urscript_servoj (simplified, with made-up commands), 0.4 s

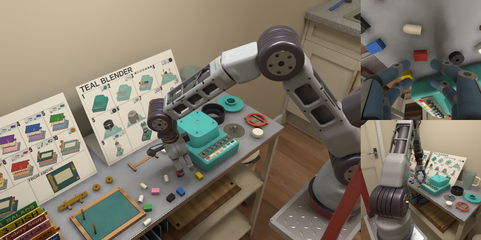R joints -39 36 99 -10 63 69, 725 291 45, -13 -30 -95, 92 -40 0, 33, tips 18 -25 147, 18 24 146, -18 24 147, -18 -24 146. Torso joints 314. Base. Camera 139 881 924, 56 -54 -63, -68 -73 2
servoj([-0.6859, 0.6208, 1.7204, -0.1702, 1.0995, 1.1963])
rq_move(188)
set_thumb([0.018, -0.025, 0.147])
set_index([0.018, 0.024, 0.146])
set_middle([-0.018, 0.024, 0.147])
set_ring([-0.018, -0.024, 0.146])
set_torso([0.314])
set_base([0.000, 0.000, 0.0000])

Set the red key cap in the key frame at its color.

servoj([-0.6846, 0.6529, 1.7325, -0.1748, 1.0555, 1.2036])
rq_move(187)
set_index([0.018, 0.025, 0.146])
set_middle([-0.018, 0.025, 0.146])
set_ring([-0.018, -0.025, 0.146])
